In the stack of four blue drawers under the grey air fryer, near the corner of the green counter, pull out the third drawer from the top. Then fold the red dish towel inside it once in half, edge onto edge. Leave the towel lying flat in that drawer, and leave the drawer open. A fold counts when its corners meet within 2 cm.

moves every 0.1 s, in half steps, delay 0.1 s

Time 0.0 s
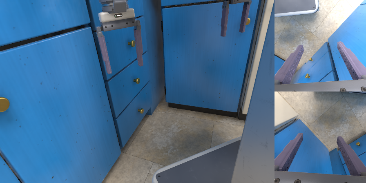C529 R589541423500600500406500467080e583406440 L486541362500600500406500467080e457414385

hold
R487504502501496502500
R466512505505492504500
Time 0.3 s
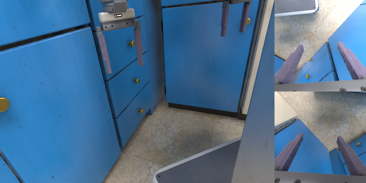C529 R589541423500600500406500467080e583406440 L486541362500600500406500467080e457414385

R436522511510484507500
R409532515514478509500
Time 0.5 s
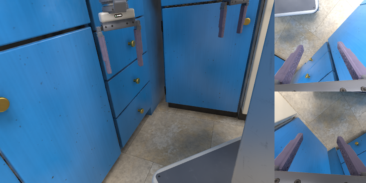C529 R584543424498600503407499463080e578408439 L486541362500600500406500467080e457414385

R389540518517472512500
R380542520518470514500
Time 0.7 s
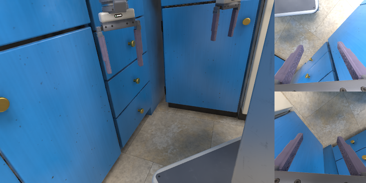C529 R577545425496600506410499457080e574409438 L486541362500600500406500467080e457414385

R377542519519470516500
R377542519519470516500
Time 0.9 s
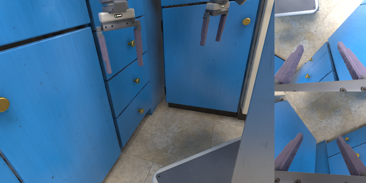C529 R567549427491599511414498449080e566413435 L486541362500600500406500467080e457414385

R377542519519470516500
R380542520516470515500
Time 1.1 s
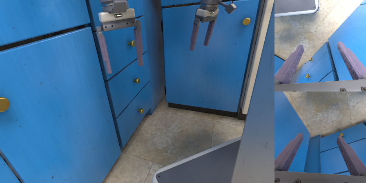C529 R553554429484597517421497439080e555419429 L486541362500600500406500467080e457414385

R380540520518470514500
R379540518518470514500
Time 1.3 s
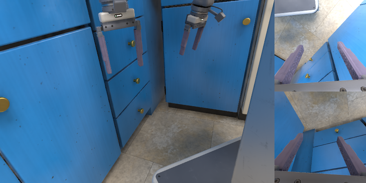C529 R545556431479596519425497434080e552422427 L486541362500600500406500467080e457414385

R378540517519470516500
R378540517519470516500
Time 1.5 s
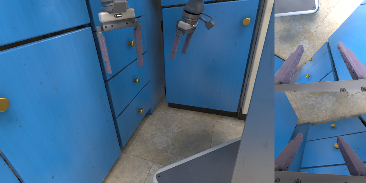C529 R532561433472593523433498426080e546428421 L486541362500600500406500467080e457414385

R379540518518470514500
R379540518518470514500
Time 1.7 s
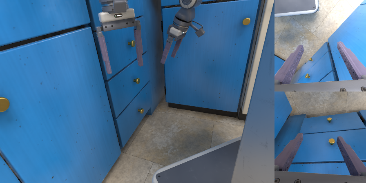C529 R523564434467591525438500421080e544431420 L486541362500600500406500467080e457414385

R379542518518470514500
R383548517518470514500
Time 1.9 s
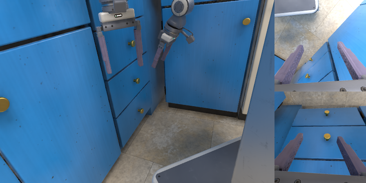C529 R513567436461588527446502416080e542436416 L486541362500600500406500467080e457414385

R400554520514478512500
R424562522508488507500
